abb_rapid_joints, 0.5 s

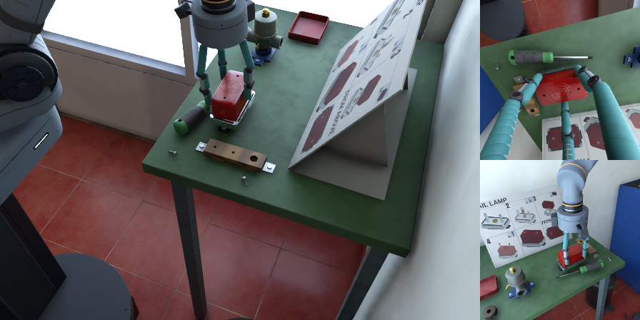R joints -56 5 27 110 -14 46 11, 380 407 69, 5 3 -100, -50 87 0, 78. Torso joints 743. Camera 660 -263 706, -22 60 -77, 93 36 1
MoveAbsJ [-55.8,4.8,26.8,110.4,-13.8,46.3,10.6], vmax, fine, tool0;
g_MoveTo 78.3;
Set_torso [743.1];

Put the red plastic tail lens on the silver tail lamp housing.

MoveAbsJ [-54.7,4.1,29.4,106.2,-13.8,51.5,7.4], vmax, fine, tool0;
g_MoveTo 73.7;
